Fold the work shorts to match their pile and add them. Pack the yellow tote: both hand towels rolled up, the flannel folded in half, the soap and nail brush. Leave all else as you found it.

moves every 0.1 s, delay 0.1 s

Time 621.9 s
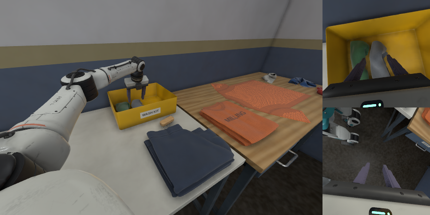C531 R608562224503598518569485571050e610537149 L459594430482593533588500547080e436537341 E543531

L483483492498500499500
L484483492498500499500
L485483492498500499500
L485485492498500499500
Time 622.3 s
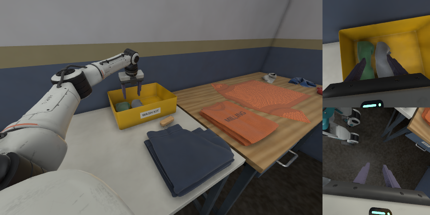C531 R608562224503598518569485571050e610537149 L453586427484594530588500547080e431534340 E543531

L491491495
hold
hold
L500500500
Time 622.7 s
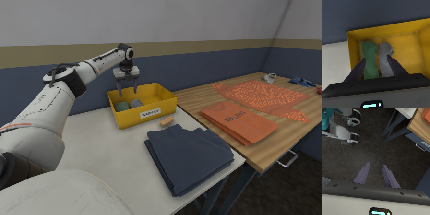C531 R608562224503598518569485571050e610537149 L449582425485595529588500547080e428533338 E543531

L499498498500500500490
L495490492500502500500
L490482486500505500480
L487478482501506500500
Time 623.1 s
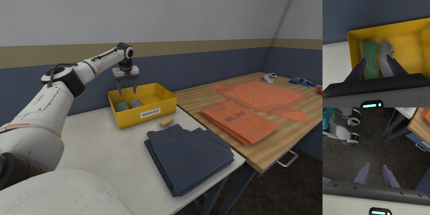C531 R608562224503598518569485571050e610537149 L448580423485595529589500546070e426533338 E543531

L487477481501506501490
L487477482500505501500
L489479483500505500500
L493488489
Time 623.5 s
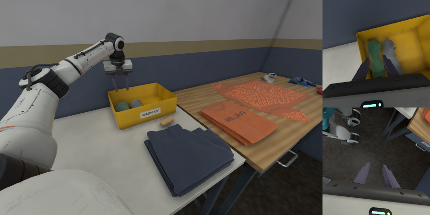C531 R608562224503598518569485571050e610537149 L442570415487594532593500538050e416533333 E543531

L497496496
hold
hold
B499500501
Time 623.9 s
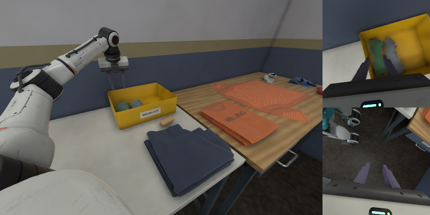C531 R608562224503598518569485571050e610537149 L440567413488594532593500536050e413533332 E543531

B499500507
B500500520
R500500501 B500500534
L498501501 B500500547
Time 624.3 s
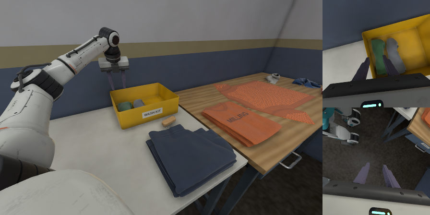C531 R608562224503598518569485571050e610537150 L440567413488594532593500536050e413533332 E543531

L498500500 B500500557
B500500566
R500500501 L499500500 B500500571
B500500573
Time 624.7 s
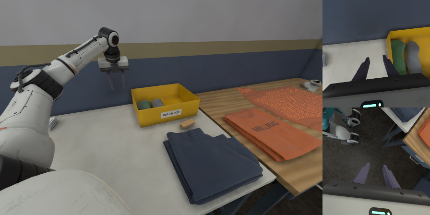C531 R608562225503598518569485571050e610537150 L440567413488594532593500536050e413533332 E543531

B500500572
B500500568
B500500562
B500500553
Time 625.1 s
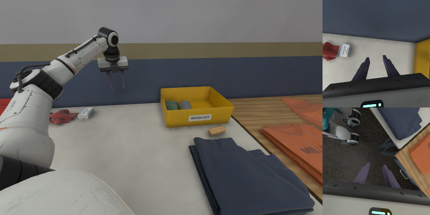C531 R608562225503598517569485571050e610537150 L440567413488594532593500536050e413533331 E543531

L501500500 B500500542
R500500499 B500500529
L502500500 B500500515
R500500499 L502500500
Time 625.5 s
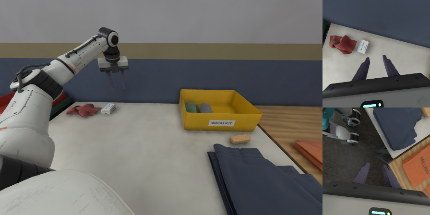C531 R608562225503598517569485571050e610537150 L440567413488594532593499536050e413533331 E543531

hold
hold
L500500500
hold
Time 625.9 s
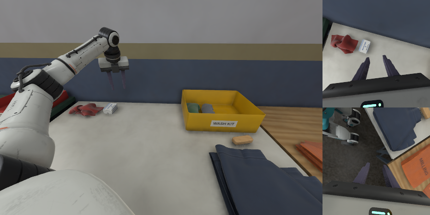C531 R608562224503598518569485571050e610537150 L440567413488594532593500536050e413533332 E543531

hold
E503500
E519497
E541492
E556488
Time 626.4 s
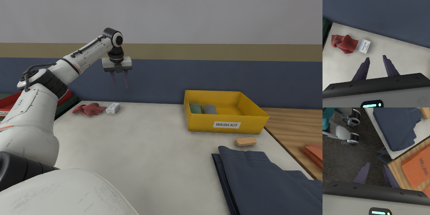C531 R608562220504598518572485568050e607537145 L448567415489594532595500532050e418533335 E545531

E552489
hold
hold
hold
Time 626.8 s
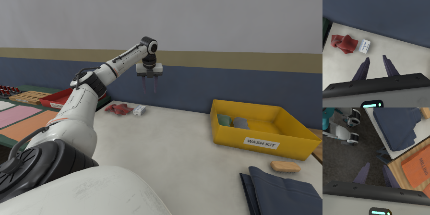C528 R604563199507598516584485553050e588538125 L486568421496594534599500513050e440534349 E557529

hold
hold
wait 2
L488508508502503500503
L476516516504506500497
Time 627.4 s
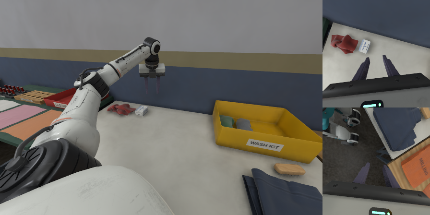C528 R604563198507598516584485552050e587538125 L487568422497594534599500511050e442534349 E557529

L471520519504507500500
L472520518504507500496
L473519518505507499500
L472519518505507499492
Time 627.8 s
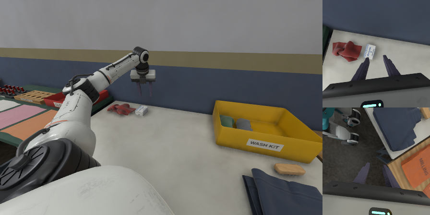C528 R604563198507598516584485552050e587538124 L475577430500592540600499501053e433539347 E557529

L472519518505507500500
L472519518505507500500
L472519518504507500500
L472518518504507500500
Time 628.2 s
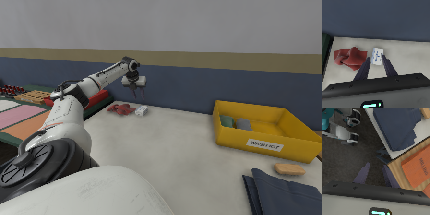C528 R604563198507598516584485552050e587538124 L463585438506589546599499490045e425542343 E557529

L473519518505507500500
L474519518505506500500
L482519515504504499503
L491520512503501499500
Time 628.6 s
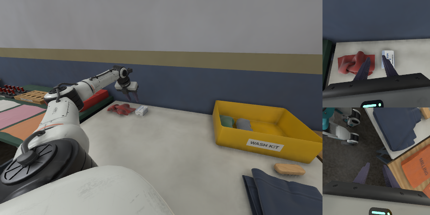C528 R604563198507598516584485552050e587538124 L452594446510585551598500480045e421544341 E557529

L495520510503500500500
L496521510502500500500
L495521510502500500495
L495520510502500500500
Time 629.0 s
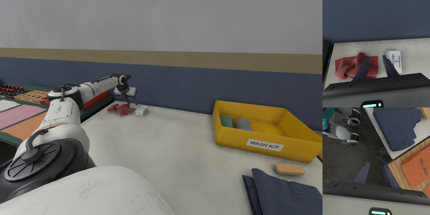C528 R604563198507598516584485552050e587538124 L449603450511584554598500479048e422544341 E557529

L496515506
L499510503501500499505
L501508501
L501508501
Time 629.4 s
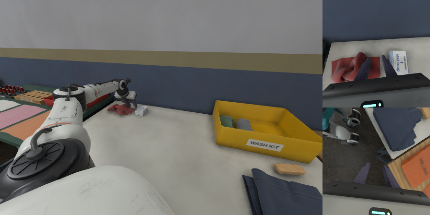C528 R604563198507598516584485552050e587538124 L448609453512583555598500479043e424544343 E557529

L500509501
L499509501
L500508501
L501507501
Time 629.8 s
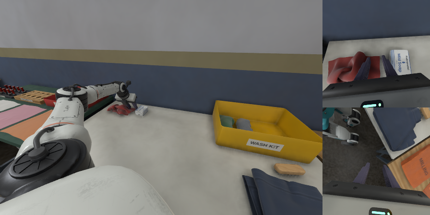C528 R604563198507598516584485552050e587538124 L448613453512582555598500479043e425545343 E557529

L500505501
hold
hold
hold
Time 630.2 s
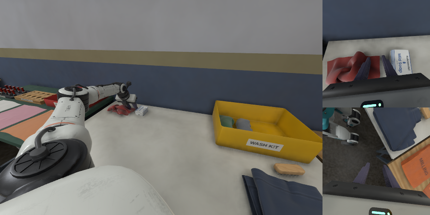C528 R604563198507598517584485552050e587538125 L448613454512582556598500479043e426545344 E557529

L499504500499500501493
L499504500500500502487
L498504500500500503500
L497504500500500503481
L497503500
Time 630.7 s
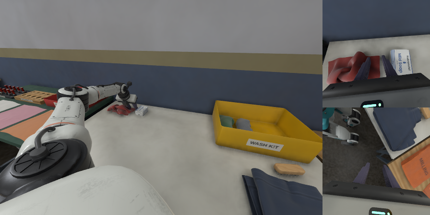C528 R604563198507598516584485552050e587538125 L448613454509582556598503479043e426545344 E557529

L497503500500500502476
L497503500
L497503500499500500471
L499503500
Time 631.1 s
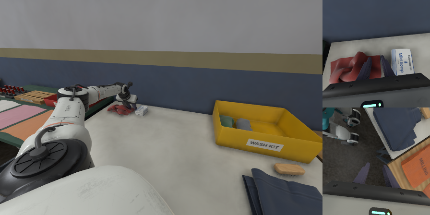C528 R604563198507598516584485552050e587538125 L447614454507582557598506479025e426545344 E557529

L500503500499500500495
L499503500
L499503500499500499497
hold
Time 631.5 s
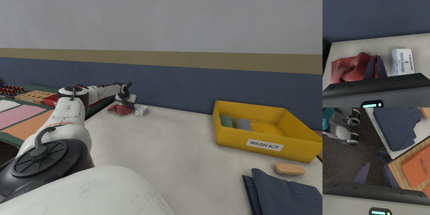C528 R604563198507598516584485552050e587538125 L447613454507582557598506479009e426545344 E557529

L499503500
hold
L498503500
hold
L498502500
L498501500
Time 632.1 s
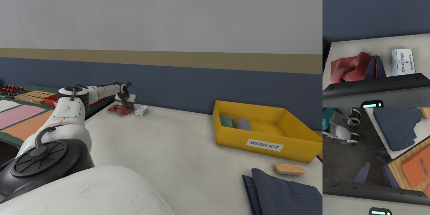C528 R604563198507598516584485552050e587538125 L446613454508582556598505479005e426545344 E557529

L498499500
L496492497499500499500
L494484495500500498500
L493480494500500498500
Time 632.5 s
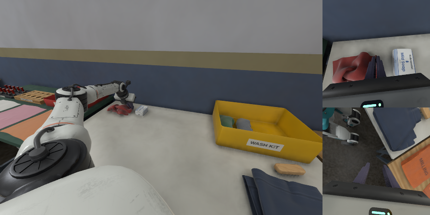C528 R604563198507598516584485552050e587538124 L445611453509583556598504479005e425544343 E557529

L493479494
L493480494499500499500
Re501500500 L492480494e491504494
L492480494500500498500
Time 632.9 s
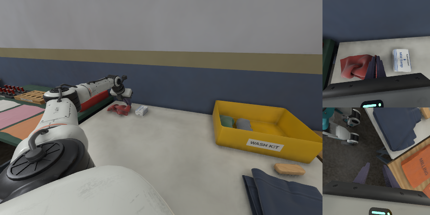C528 R604563198507598516584485552050e587538125 L442602450510583555598502479005e420544340 E557529

L493482495
L496489497
L499496499
hold
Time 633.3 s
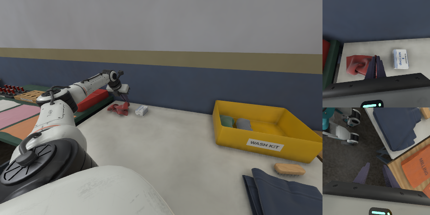C528 R604563198507598516584485552050e587538125 L439595449512582556598500479005e417545338 E557529

hold
hold
hold
L501501501
L502501501
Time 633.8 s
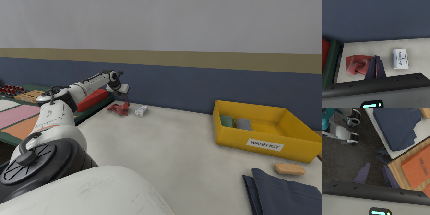C528 R604563198507598516584485552050e587537125 L439595449512582555598500479005e417545338 E557529

hold
hold
hold
L497485496501500499500
L494471492502500499500
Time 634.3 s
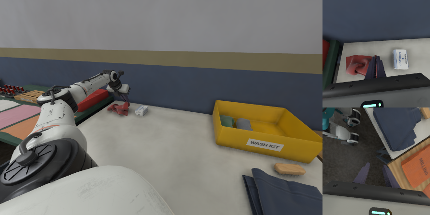C528 R604563198507598516584485552050e587538125 L440596449512582555598500479005e417545338 E557529

L491465490503500499500
L492466491503500499500
L493466491503500500500
L493466491503500500500
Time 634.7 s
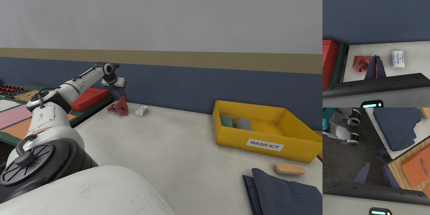C528 R604563198507598516584485552050e587538125 L437582445513580559598500479005e413546334 E557529

L493466491503500499500e497505496
L492466491503500499500
L492466491503500499500
L493466491503500500500
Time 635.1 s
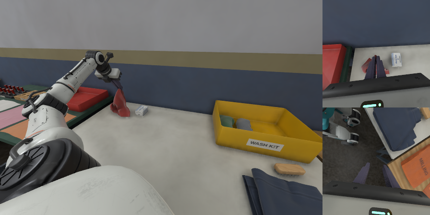C528 R604563198507598516584485552050e587538124 L433567441514577563598500479005e411547332 E557529

L493466491504500500500
L494467490503500499500
L499469486503500499500
L505472483503500500500
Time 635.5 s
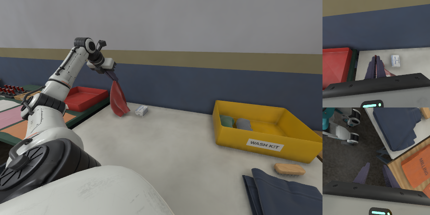C528 R604563198507598516584485552050e587538125 L430552437514574566598500479005e410547332 E557529

L507473481503499500500
L508473481502499499500
L508473481502500499500
L508473481502501499500
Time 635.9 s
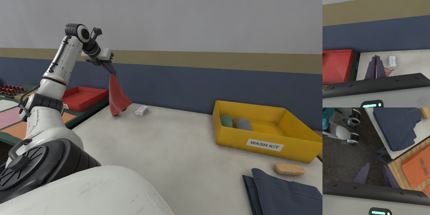C528 R604563198507598516584485552050e587538125 L432540429514570570598500480005e410546332 E557529

L507473480502500500500
L507473480502500500500
L508473481503500499500
L509474480
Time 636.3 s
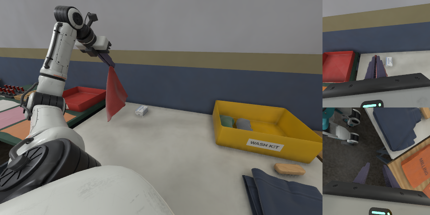C528 R604563198507598516584485552050e587538125 L435528420515568572598500480005e411545333 E557529

L515481477502500500500
L523488475e504499504
L526492473501500499500e504500504
L526492472501500499500
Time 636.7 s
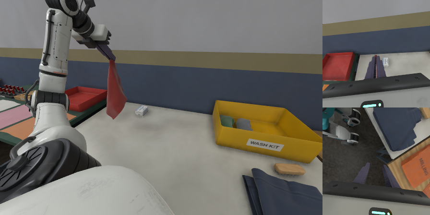C528 R604563198507598516584485552050e587538125 L442519410515565574598501480005e414543335 E557529

L525492473501501500500e502495501
L525492474501501500500
Re498499499 L525493474501500499500e492484492
L525493474501500499500e492482491
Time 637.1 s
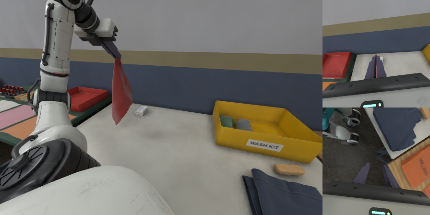C528 R604564198507598516584485552050e587538124 L453516398516563576598500480005e414542336 E557529

L519494481e496487495
Le499494498
L501500500
hold
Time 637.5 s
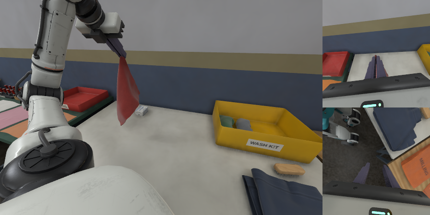C528 R604563198507598516584485552050e587538125 L460513390515562577598500480005e412536334 E557529

hold
hold
hold
hold
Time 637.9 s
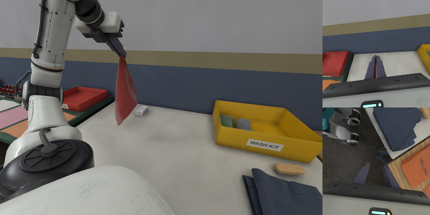C528 R604563198507598516584485552050e587538124 L460513390516562577598500480005e412536334 E557529

hold
hold
hold
hold
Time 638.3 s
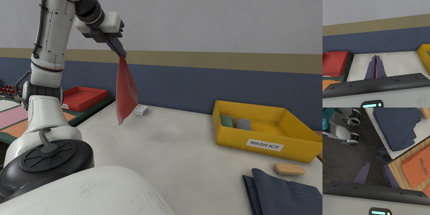C528 R604563198507598516584485552050e587538124 L460513390516562577598500480005e412536334 E557529

hold
hold
hold
hold
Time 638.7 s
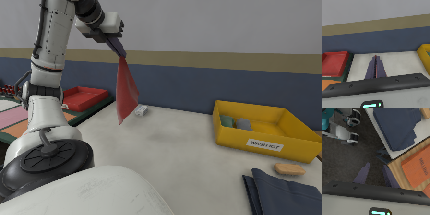C528 R604563198507598516584485552050e587538124 L460513390516562577598500480005e412536334 E557529

hold
hold
hold
hold
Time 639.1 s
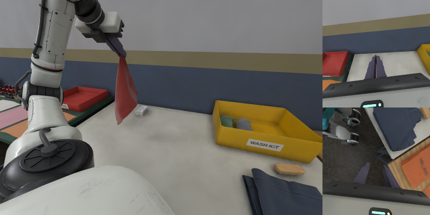C528 R604563198507598516584485552050e587538124 L460513390516562577598500480005e412536334 E557529

hold
hold
hold
hold
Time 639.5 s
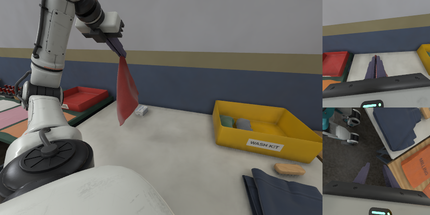C528 R604563198507598516584485552050e587538124 L460513390516562577598500480005e412536334 E557529

hold
hold
hold
hold
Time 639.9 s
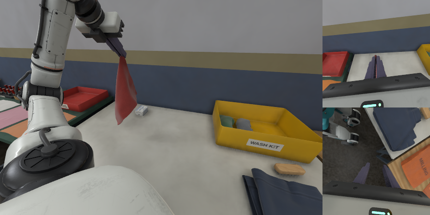C528 R604563198507598516584485552050e587538124 L460513390516562577598500480005e412536334 E557529

hold
hold
hold
hold
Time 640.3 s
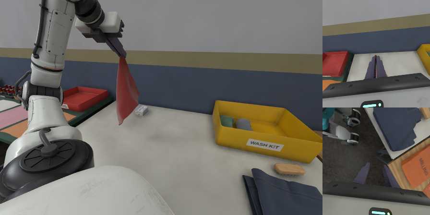C528 R604563198507598516584485552050e587538124 L460513390516562577598500480005e412536334 E557529

hold
hold
hold
hold
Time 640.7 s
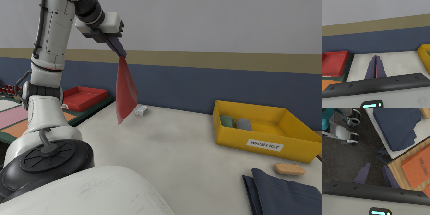C528 R604563198507598516584485552050e587538124 L460513390516562577598500480005e412536334 E557529

hold
hold
hold
hold
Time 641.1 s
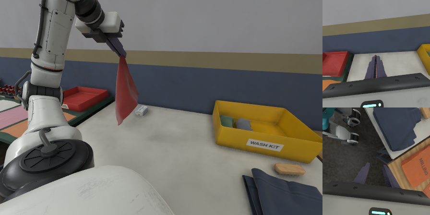C528 R604563198507598516584485552050e587538124 L460513390516562577598500480005e412536334 E557529

hold
hold
hold
hold
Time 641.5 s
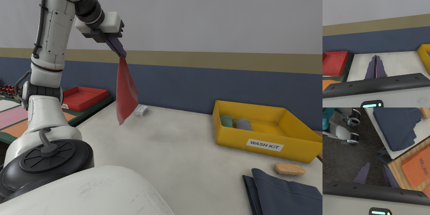C528 R604563198507598516584485552050e587538124 L460513390516562577598500480005e412536334 E557529

hold
hold
hold
L503500500 B500500501
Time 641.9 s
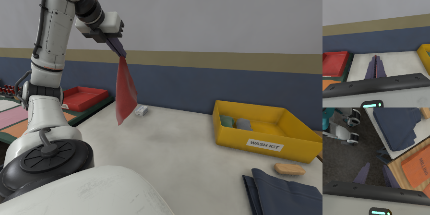C528 R604563198507598516584485552050e587538124 L460513390516562577598500480005e412536334 E557529

R500500502 L505500501500501500500 B500500506
R501500505500499500500 L506500501e500499500 B500500511
R501500508500498500500 L506500501500501500500e499497499 B500500515
R501500507500498500500 L507500501500502500500e499498499 B500500515
